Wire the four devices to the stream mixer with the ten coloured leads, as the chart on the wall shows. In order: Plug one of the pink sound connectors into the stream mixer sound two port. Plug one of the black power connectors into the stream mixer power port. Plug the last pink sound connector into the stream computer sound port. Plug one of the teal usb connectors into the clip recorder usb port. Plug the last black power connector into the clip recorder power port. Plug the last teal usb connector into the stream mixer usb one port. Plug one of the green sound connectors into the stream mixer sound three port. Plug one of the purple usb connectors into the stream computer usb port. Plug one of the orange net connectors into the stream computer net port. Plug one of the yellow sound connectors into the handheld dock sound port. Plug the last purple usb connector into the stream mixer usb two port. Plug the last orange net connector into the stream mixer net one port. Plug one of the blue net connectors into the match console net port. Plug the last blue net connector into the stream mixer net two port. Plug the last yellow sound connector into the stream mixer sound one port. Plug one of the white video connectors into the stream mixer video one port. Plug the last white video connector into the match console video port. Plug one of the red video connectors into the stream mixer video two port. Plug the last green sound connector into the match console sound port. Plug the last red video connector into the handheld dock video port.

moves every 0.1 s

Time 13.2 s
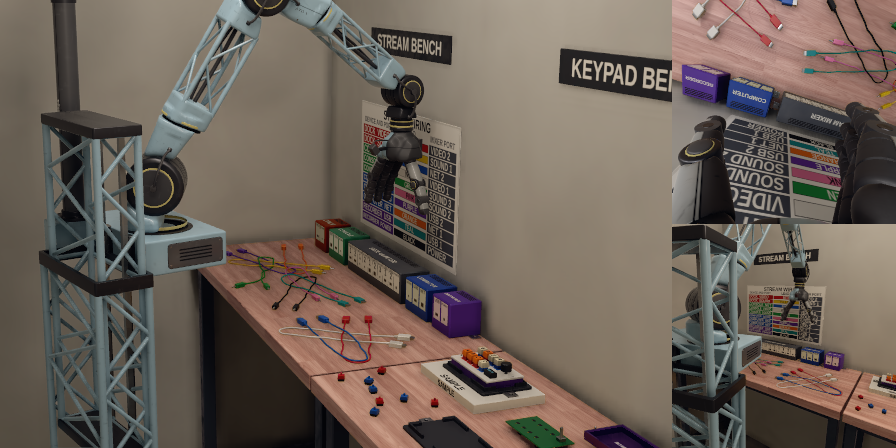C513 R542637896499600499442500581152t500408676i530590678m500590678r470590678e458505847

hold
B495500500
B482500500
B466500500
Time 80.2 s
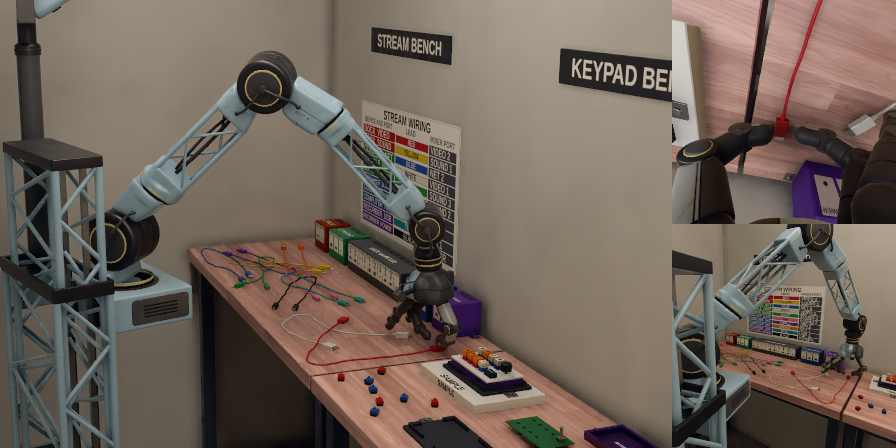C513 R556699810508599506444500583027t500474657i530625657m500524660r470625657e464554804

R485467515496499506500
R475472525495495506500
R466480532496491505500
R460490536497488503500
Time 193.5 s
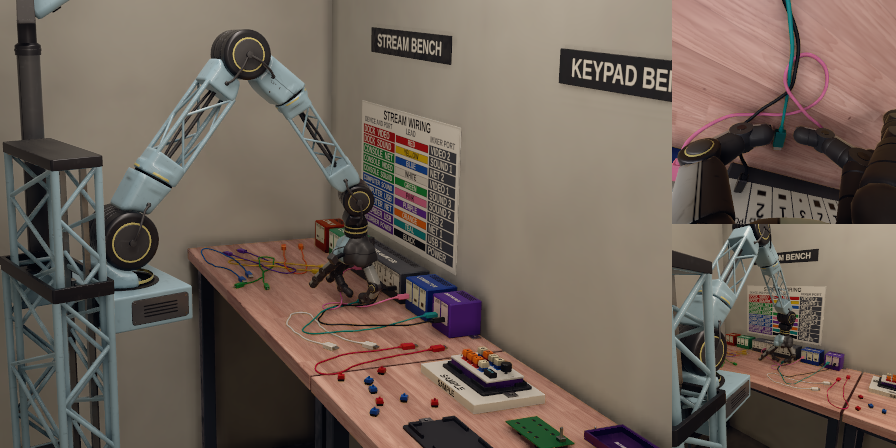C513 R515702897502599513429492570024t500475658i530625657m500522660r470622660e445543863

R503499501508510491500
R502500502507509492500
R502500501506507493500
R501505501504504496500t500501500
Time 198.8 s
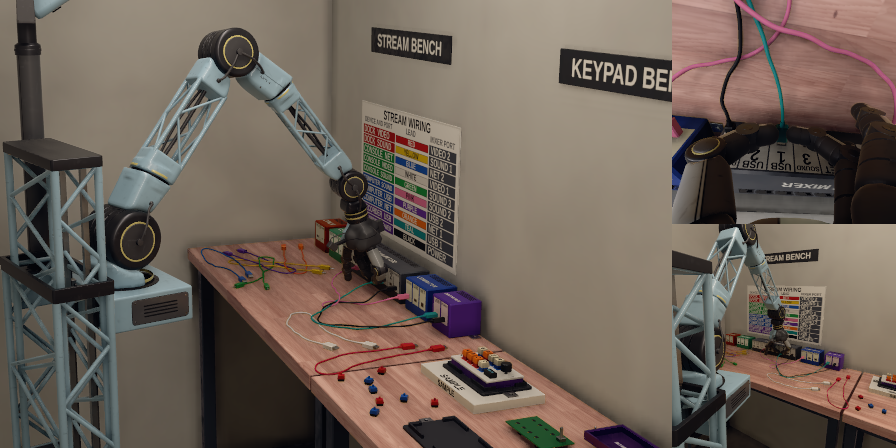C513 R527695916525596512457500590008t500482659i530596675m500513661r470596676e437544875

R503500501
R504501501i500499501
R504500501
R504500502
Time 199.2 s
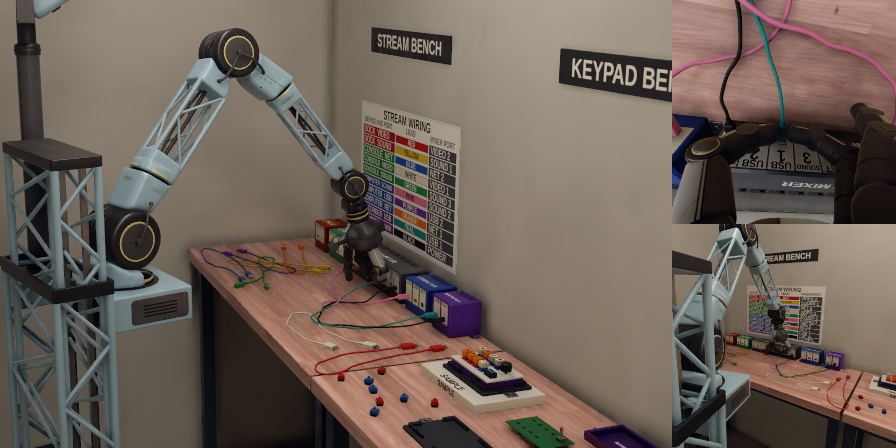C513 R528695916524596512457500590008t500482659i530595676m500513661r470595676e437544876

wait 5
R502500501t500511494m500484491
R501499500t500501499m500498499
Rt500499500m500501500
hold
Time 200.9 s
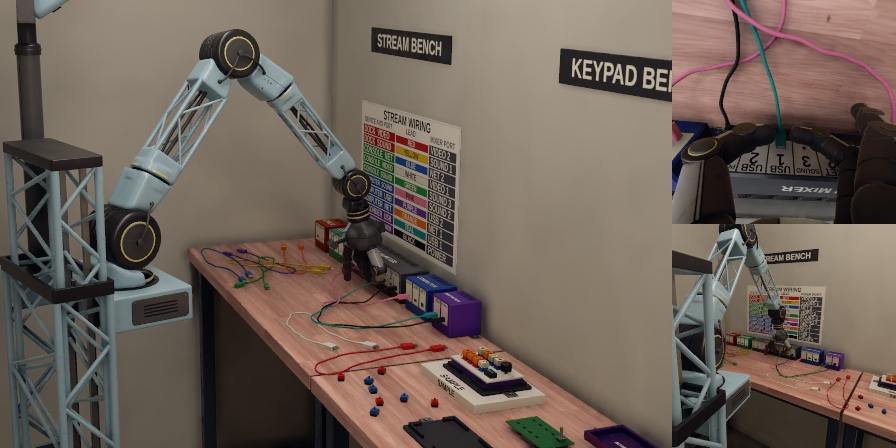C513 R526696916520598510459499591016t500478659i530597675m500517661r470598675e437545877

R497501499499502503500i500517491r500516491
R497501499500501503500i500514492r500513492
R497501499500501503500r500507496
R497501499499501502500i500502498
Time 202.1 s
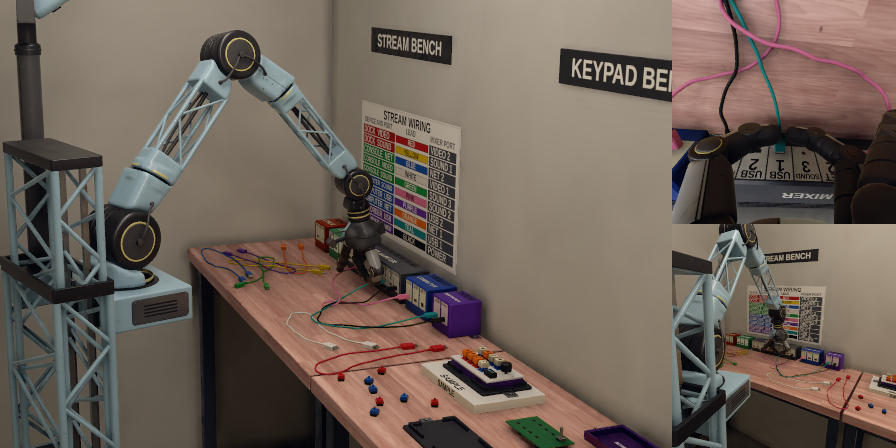C513 R524696915516598508461499592003t500484658i530624657m500511660r470625657e438546878

Rt500504500m500495500
Rt500504500m500495500
Rt500505500m500495500
R501500501t500505499m500495499
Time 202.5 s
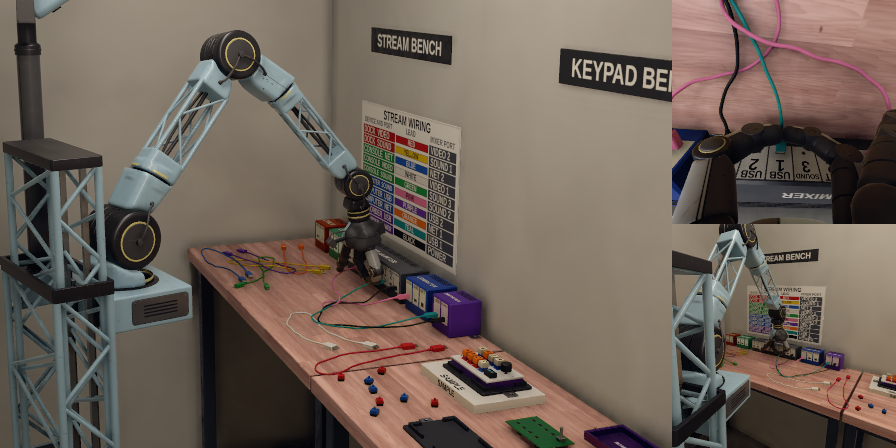C513 R524696915516598508461499592000t500488659i530624657m500507661r470625657e438546878

R503500501t500506499m500495499
R504500502t500506499
R505499502
R507498503501500500500t500502498m500496497
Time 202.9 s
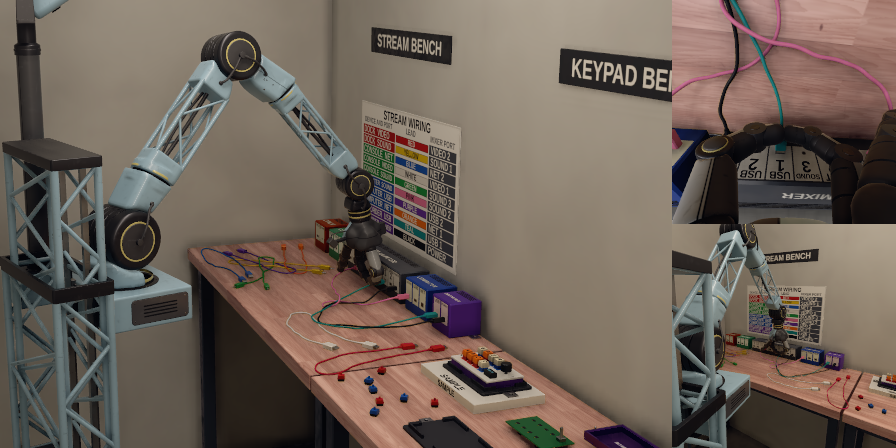C513 R525696915515598508461499592000t500489660i530624657m500508663r470625657e438546878

R508498504i500499501m500499498r500499501
R509498505i500499500
R508499505t500503497m500496496
R508499504t500506496i500496503m500491494r500495504
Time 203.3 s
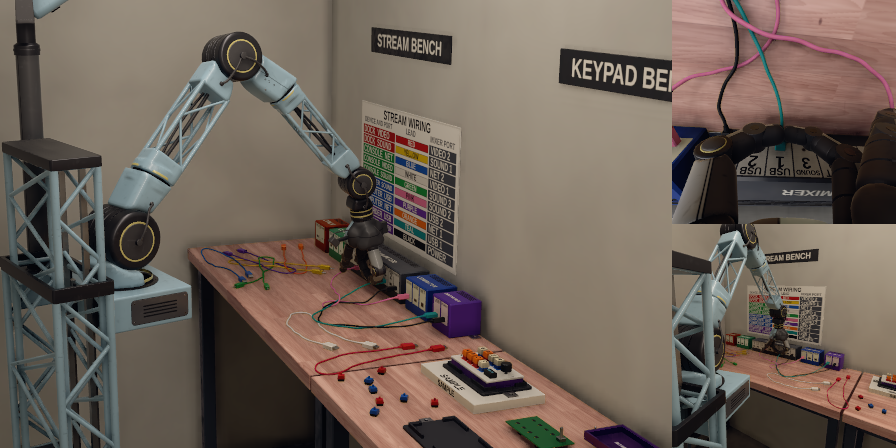C513 R526696916515599508462498592000t500489658i530620661m500508661r470624658e439547878

Ri500494505r500491508
Ri500494505
Ri500495504m500489496r500492506
Ri500496503r500492506
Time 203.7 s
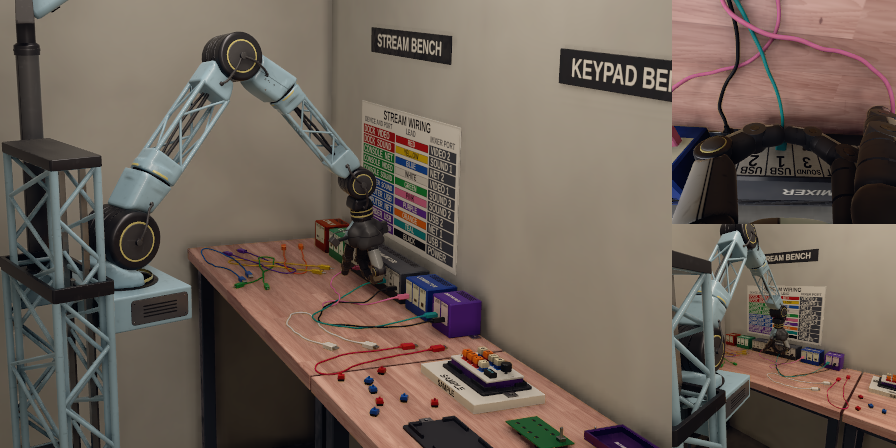C513 R526696916515598508462498592000t500490657i530612668m500507660r470614666e439547878

Ri500496503r500492505
Rt500506498m500489495r500493505
Ri500498501
Rr500496502
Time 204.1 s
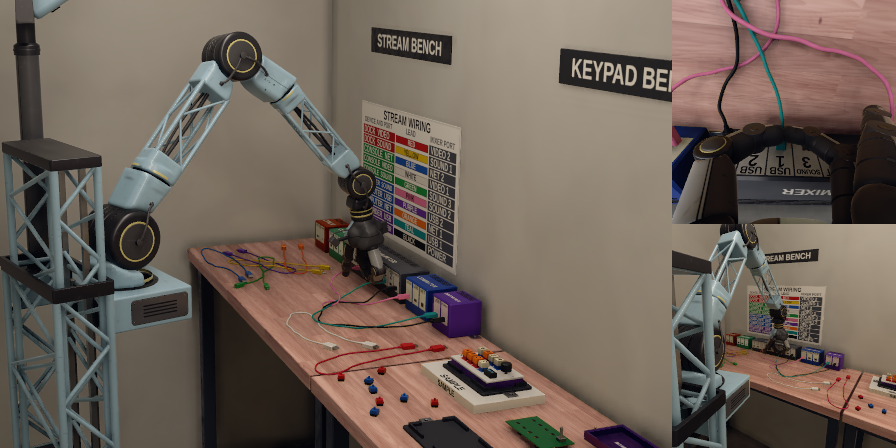C513 R526696916515598508462498592000t500489658i530608670m500507661r470607671e439547878

R506500503t500505498i500501499m500491495r500500499
R505500502t500500499i500508494m500498497r500506495
R502500501t500495500i500512491m500506499r500517487
R500500500t500493500i500512491m500509499r500516489
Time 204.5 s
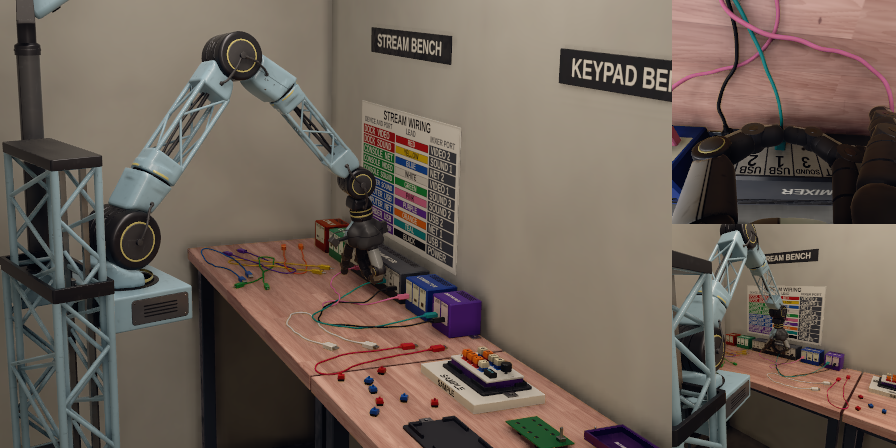C513 R526696916516598509462498592000t500487657i530616664m500510660r470615665e439546878

R499500499t500493501i500511491r500512491
R497499498t500493501r500507494
R496493498t500497500r500503497
R497485499499500501500t500499500
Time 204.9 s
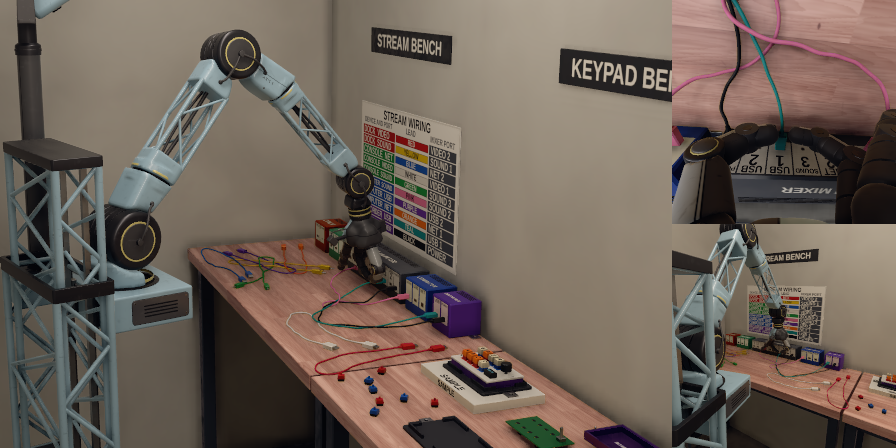C513 R525694916516598509461498592011t500481658i530623658m500516660r470624657e438545877

R496483501498500503500t500498500m500503500
R492488503496500507500t500496500m500505500
R482493505495506510500
R471495508495517511500e487502518
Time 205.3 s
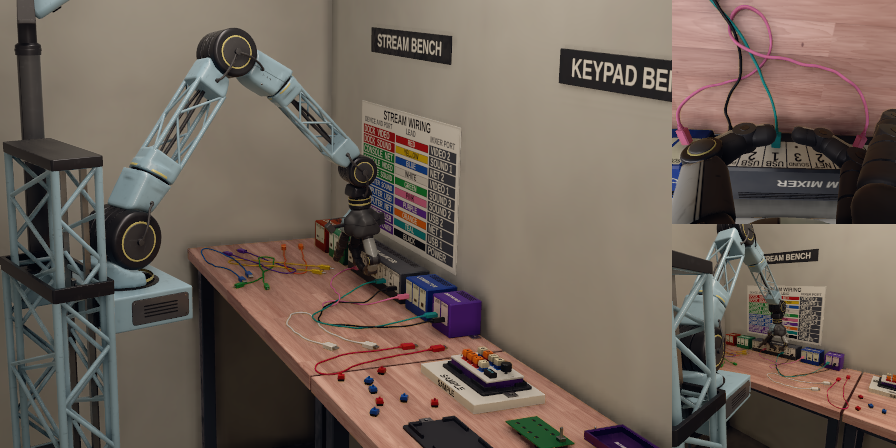C513 R521690916508600504464499593018t500478658i530623658m500520660r470624657e436544878

R462496511497528509500e478499520
R458498512499537505500e470495518
R457500510500542502500
R457499510500543501500
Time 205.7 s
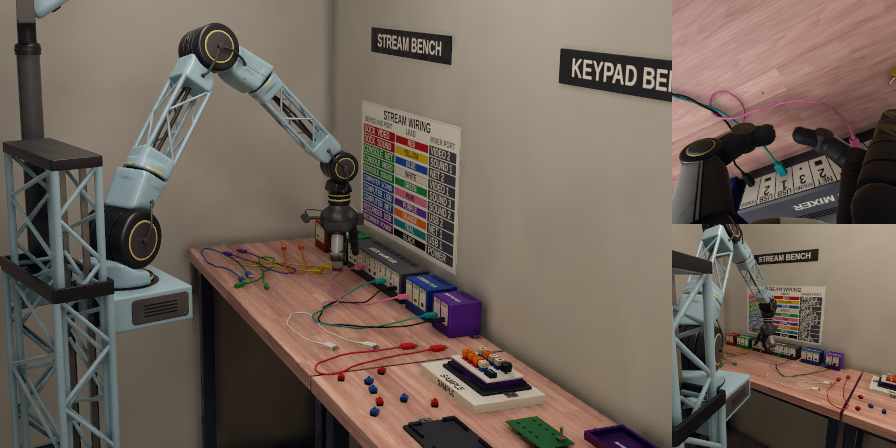C513 R502688921501600500520499598020t500477657i530623658m500521660r470624657e424543885

R458500510500543501500
R459500510500542501500
R459500510500542501500e464496512
R458500510500542501500e463497512
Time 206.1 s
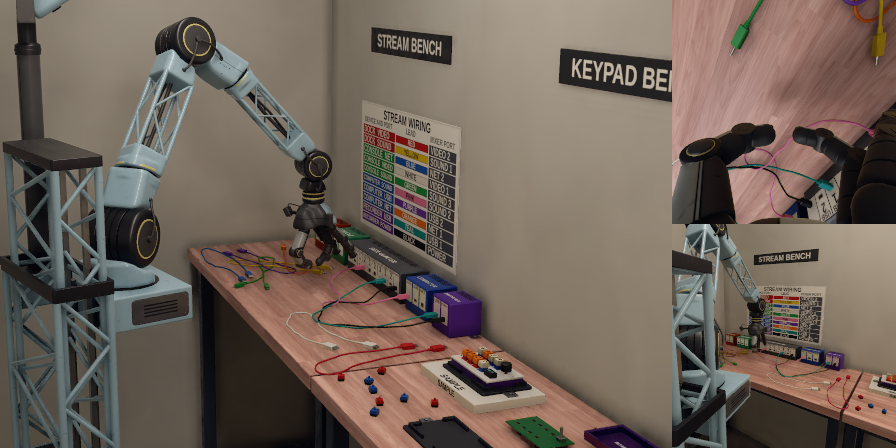C513 R485688926500600500573500568020t500477657i530623658m500521660r470624657e410540889

R458501511500542501500e463498511
R459500510500542501500e463499509
R459500510500542501500
R458500510500542501500
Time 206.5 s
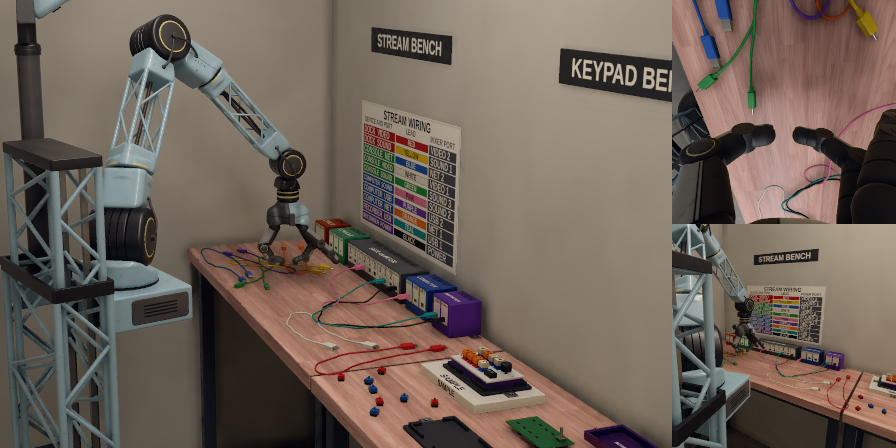C513 R468688930500600500599500514020t500477657i530623658m500521660r470624657e394539893

R458501510500542501500
R458501510500542501500
R458503510500541501500e459505508
R459506510500538501500
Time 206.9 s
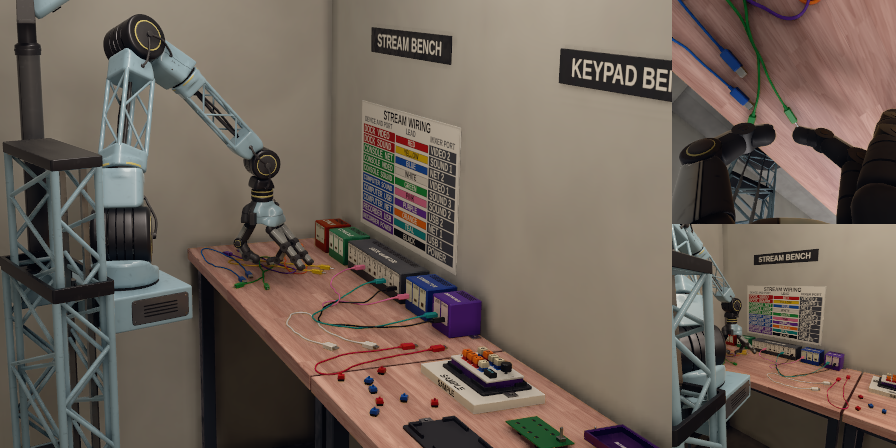C513 R451689934500600500590500456020t500477657i530623658m500521660r470624657e378540895

R462514510500528501500
R470520507499517501500
R480520505499508501500
R488515503500502500500
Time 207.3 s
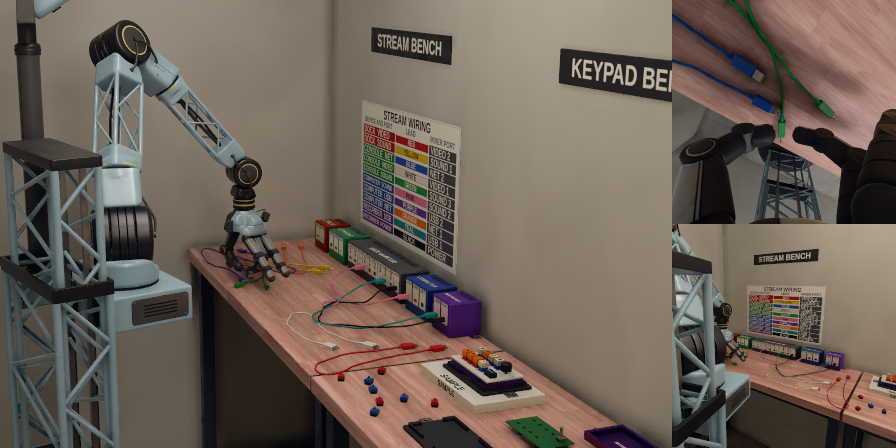C513 R440696938500600499577500437020t500477657i530623658m500521660r470624657e368543900

R495507501
hold
hold
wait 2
R500501500498500501500
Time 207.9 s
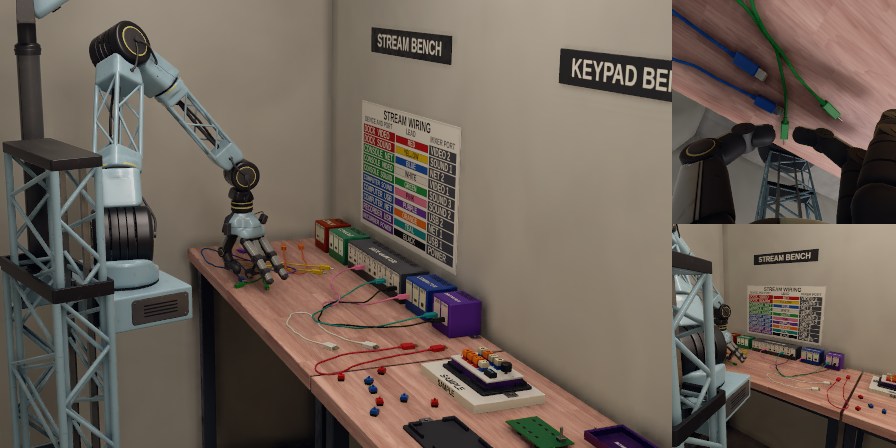C513 R439697938500600500578500437020t500477657i530623658m500521660r470624657e368544901

R500502500496500502500
R501503500494500502500
R501503500492500503500
R501504500490500503500
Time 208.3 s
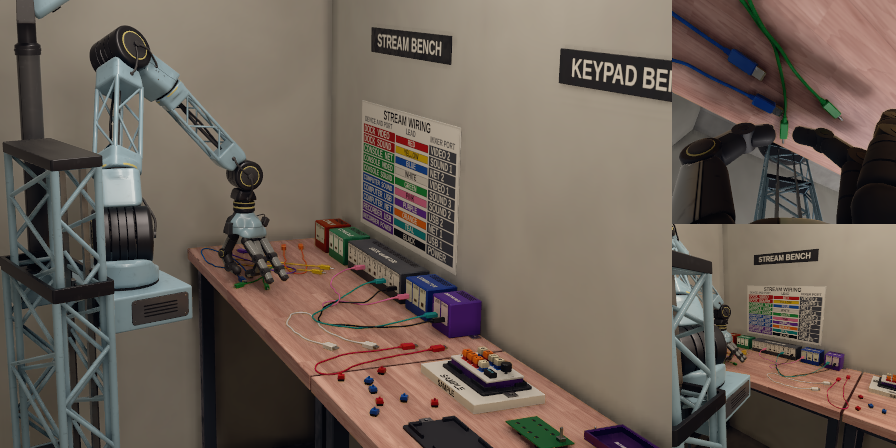C513 R439698937497600492578497437020t500477657i530623658m500521660r470624657e367548906

R501505501489500504500
R501506500488500504500
R502505499489499504500
R501505500491499504500
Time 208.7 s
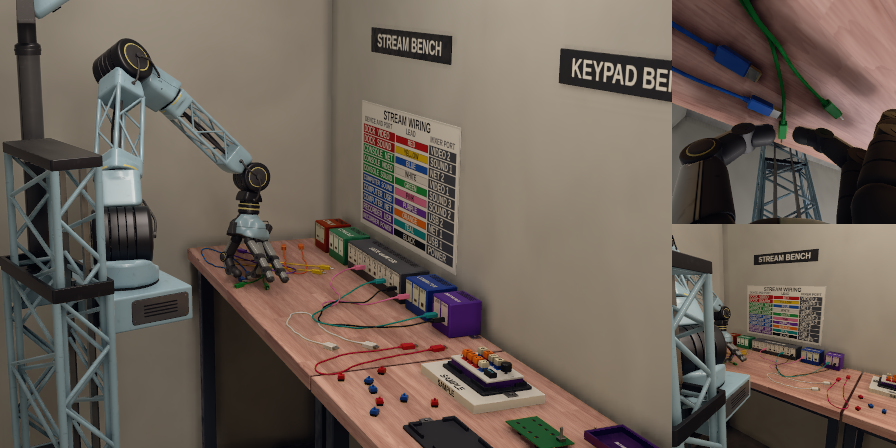C513 R439700937492597476578491439020t500477657i530623658m500521660r470624657e367557915

R500505500493499503500
R500508500
R500511500498500501500t500503500m500498500e499512510
Rt500506500m500495500e499508507
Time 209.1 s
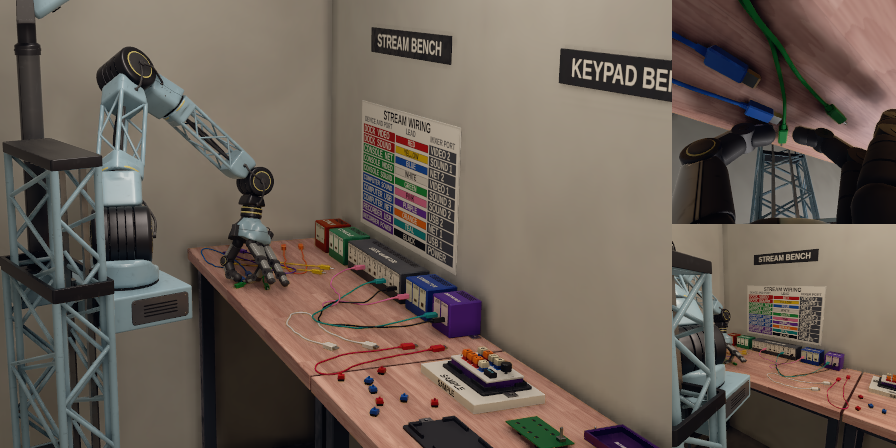C513 R439703937489595470579490440020t500478657i530623658m500520660r470624657e368562920

R500503500
Rm500495500
Rt500503500m500495500
Rt500503500m500495500
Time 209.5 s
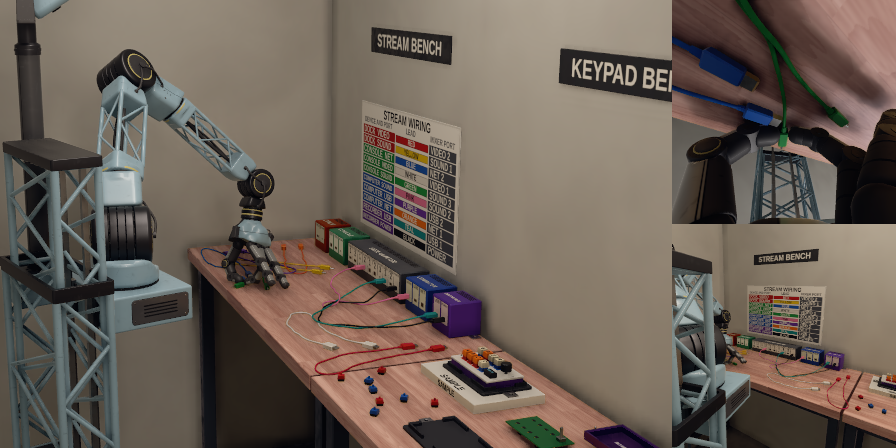C513 R439704937489594469579490440009t500483658i530623658m500515660r470624657e367563921

Rt500498500m500499500
Rt500504497i500499500m500491494r500497503
Rt500510493i500496503m500481488r500494505
Rt500516490i500493506m500475483r500493506
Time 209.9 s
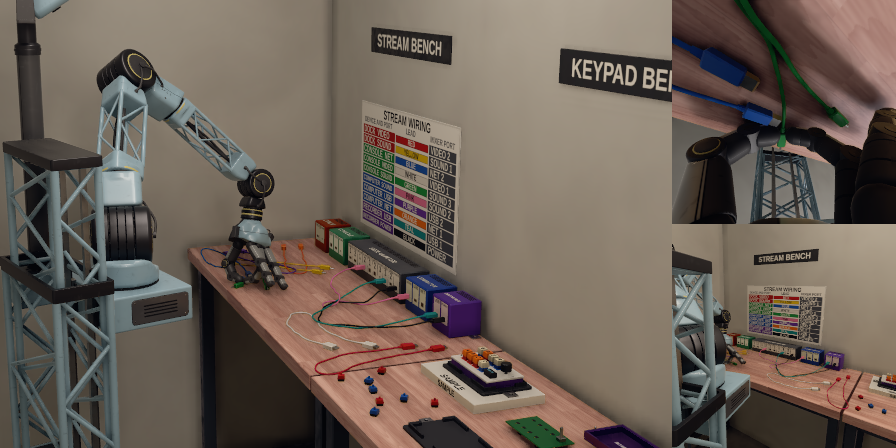C513 R439704937489594469579490440005t500483657i530617663m500512658r470621660e367563921

R500499499i500493505m500477485r500492506
R501492499t500517490i500495504m500476485r500492506
R501484500t500517489i500495503r500492506
R500474500t500517489i500494504r500492505
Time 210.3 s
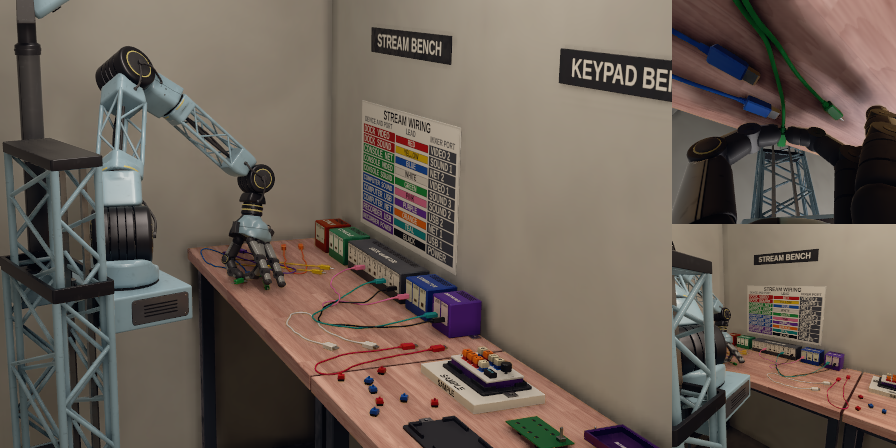C513 R439700937489595469579490439005t500484658i530610669m500512659r470612667e367561919

R500468500500499500500r500492505
R504460503500496500500i500494504r500492505
R510457507500490500500r500492505
R523465515499479500500r500492504e503491492
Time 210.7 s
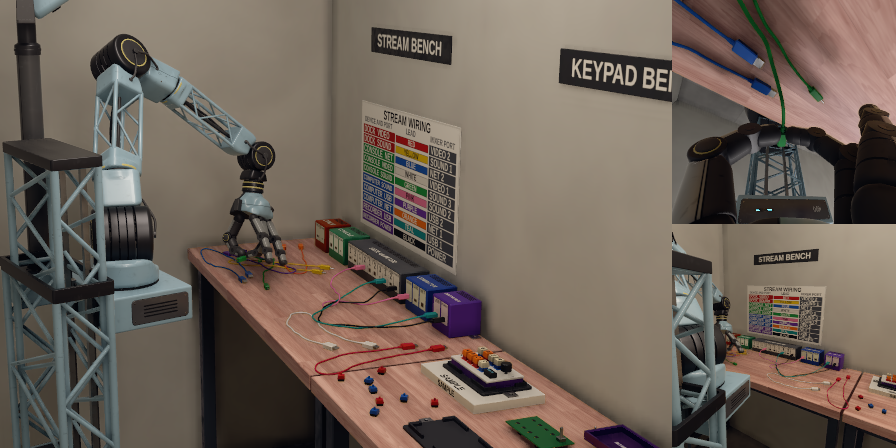C513 R442683939492595469585490448005t500484658i530604673m500512659r470602673e366553911

R534477524499468499500e509500501
R540487530499461499500i500500499r500495502e514504506
R541490530500459500500e517503505
R538492526500463500500i500499500r500497501
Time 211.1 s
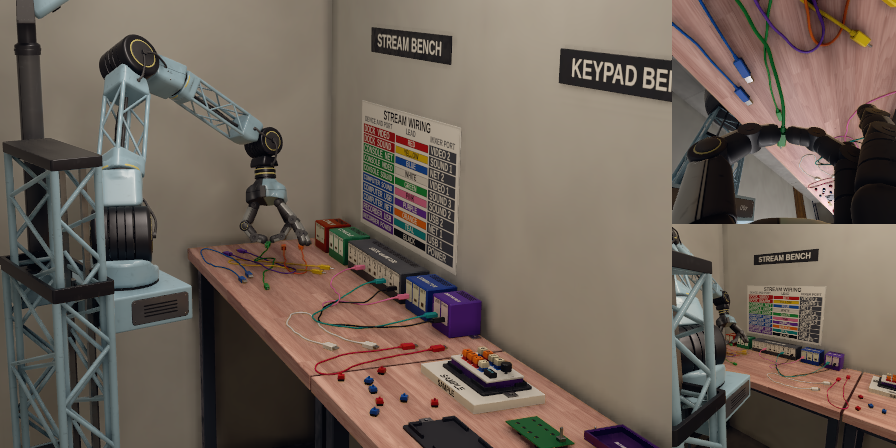C513 R459677950509595469600490499005t500484658i530603673m500512659r470596675e371553912

R533495523500469499500t500517488i500495502
R524496517501477499500i500494503
R515497510501484499500
R508498505501492499500i500495502
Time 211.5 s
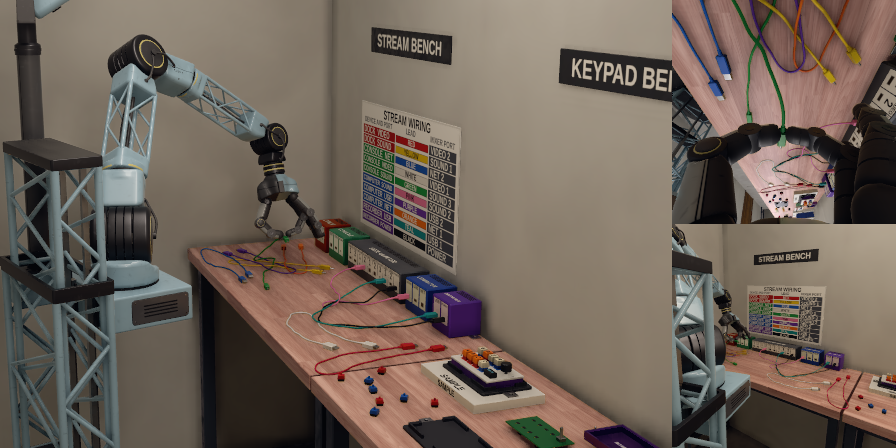C513 R468676956518595473595490528005t500484658i530597675m500512659r470594676e377553912

hold
hold
hold
R507501495500500502500
R515501489500498504500
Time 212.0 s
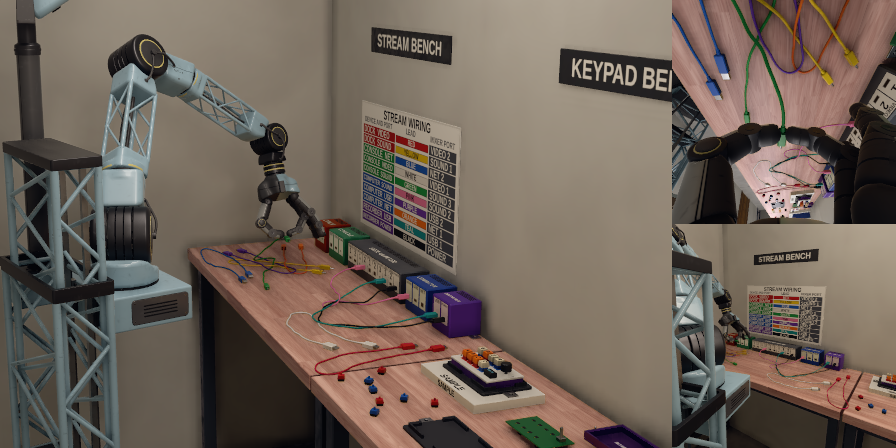C513 R469676956518595473595490529005t500484658i530594676m500512659r470594676e378553912

R525503479499488504500
R530505472499476503500
R533508467500466501500
R535510465500460500500
